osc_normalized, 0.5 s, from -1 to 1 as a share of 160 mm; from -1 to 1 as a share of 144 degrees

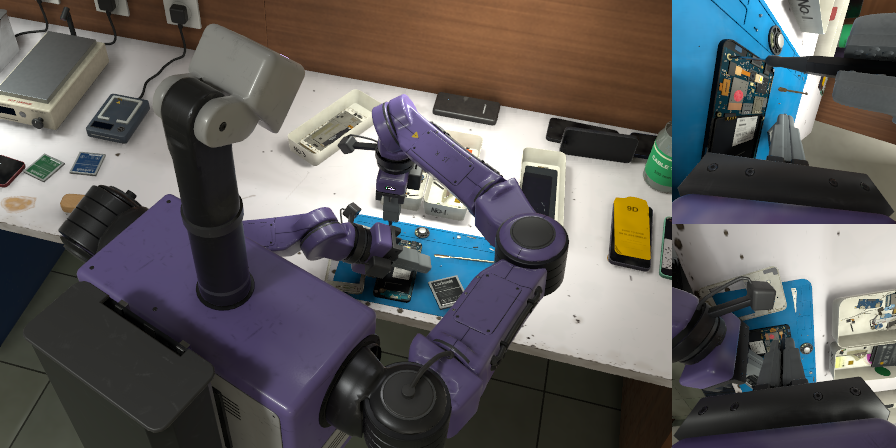R 508 43 93, 0 0 -100, 92 39 0, 7. L 481 -43 33, 57 -67 -47, 23 -41 88, 0. Base. Camera -346 -445 1165, 54 39 -75, 58 -81 0

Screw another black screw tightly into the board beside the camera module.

[0.000, 0.006, 0.000, -0.002, 0.000, -0.440, 1.00, 0.000, 0.000, 0.000, 0.000, 0.000, 0.000, 0.99, 0.000, 0.000, 0.000]
